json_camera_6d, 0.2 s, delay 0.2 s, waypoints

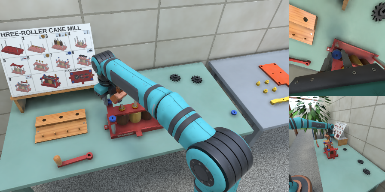R -168 23 987, -4 69 72, 65 -53 55, 28. Camera 869, 4 -69 -72
{"arm": {"position": [-0.168, 0.023, 0.987], "rotation": [-0.760, -0.489, 0.428, 0.648, -0.530, 0.546], "gripper": 0.028}}

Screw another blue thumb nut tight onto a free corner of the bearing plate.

{"arm": {"position": [-0.168, 0.022, 0.987], "rotation": [-0.922, -0.299, 0.245, 0.385, -0.652, 0.653], "gripper": 0.033}}
